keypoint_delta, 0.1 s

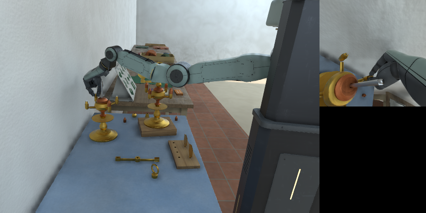R -326 383 1177, 3 96 27, -99 -2 16, 0, tips 20 42 149, 22 67 150, 8 53 77, -14 51 69. Base. Camera 602, 2 35 94, 100 -5 0

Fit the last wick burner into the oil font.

R501502501t500504499i500496499m500500499r500500500 B500500500
